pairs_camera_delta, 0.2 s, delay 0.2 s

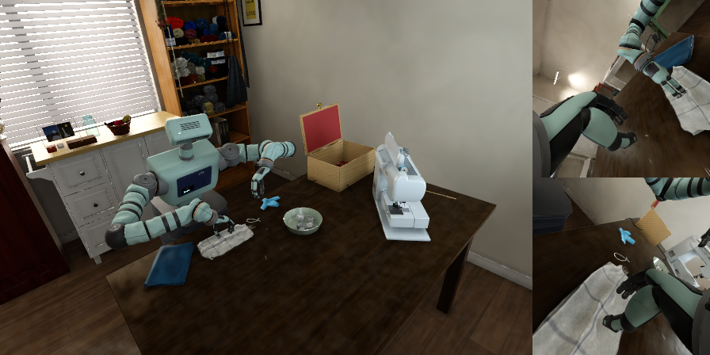R -183 243 1276, 8 88 47, 77 -35 53, 41, tips 13 12 104, 18 66 106, 3 67 105. L -30 72 1242, 9 98 18, 52 -20 83, 25, tips 13 -21 104, 18 -58 105, 4 -58 105. Base. Camera 845, -8 -88 -47

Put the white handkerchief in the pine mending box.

R: position x=+5 y=+24 z=+14 rotation rx=-0.1 ry=-0.7 rz=-0.5 grip=+1 thumb thumb_x=+0 thumb_y=+0 thumb_z=+0 index index_x=+0 index_y=+0 index_z=+0 middle middle_x=+0 middle_y=+0 middle_z=+0 | L: position x=+0 y=+0 z=+0 grip=-1 thumb thumb_x=+0 thumb_y=+0 thumb_z=+0 index index_x=+0 index_y=+0 index_z=+0 middle middle_x=+0 middle_y=+0 middle_z=+0 | base forward=+0 left=+0 turn_left=+0.0
